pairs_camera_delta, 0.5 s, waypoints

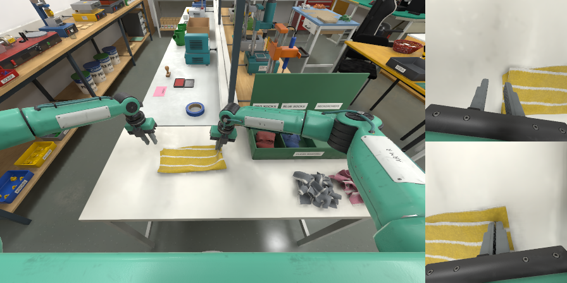R 26 28 782, -21 64 74, 98 10 18, 2. L -280 0 741, 14 65 74, 99 -6 -14, 28. Base. Head 0 49. Camera 631, 0 -66 -75

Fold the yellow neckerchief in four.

R: position x=+2 y=-10 z=-22 rotation rx=+9.5 ry=-2.5 rz=+1.7 grip=-2 | L: position x=+0 y=+0 z=+0 | base forward=+0 left=+0 turn_left=+0.0
